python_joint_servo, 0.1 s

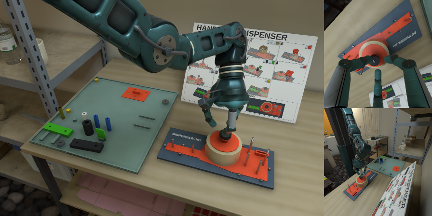R joints 29 38 45 -32 -107 -56, 448 -264 122, 0 0 -100, 91 41 1, 36, tips 0 -26 153, 23 13 153, -23 13 153. Torso joints 835. Base. Camera -103 -281 614, 73 27 -63, 33 -94 -1
arm.servo_j([0.499, 0.658, 0.786, -0.559, -1.860, -0.972])
arm.gripper.move(0.036)
arm.move_thumb(0.000, -0.026, 0.153)
arm.move_index(0.023, 0.013, 0.153)
arm.move_middle(-0.023, 0.013, 0.153)
torso.move(0.835)
base.move(0.000, 0.000, 0.000)

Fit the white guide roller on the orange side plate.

arm.servo_j([0.389, 0.562, 0.988, -0.595, -1.939, -1.051])
arm.move_index(0.022, 0.013, 0.153)
